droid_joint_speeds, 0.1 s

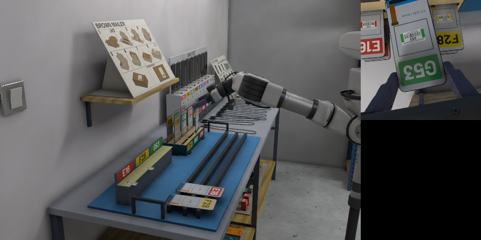R joints 7 109 96 96 132 78 81, 717 -504 222, 81 -30 -50, 29 95 -10, 71. Torso joints 579. Camera 894 1137 632, -6 -96 -28, -100 6 -1

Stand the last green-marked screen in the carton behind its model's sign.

[0.18, -0.05, 0.14, -0.37, -0.01, -0.28, 0.44, 0.38, 0.000]
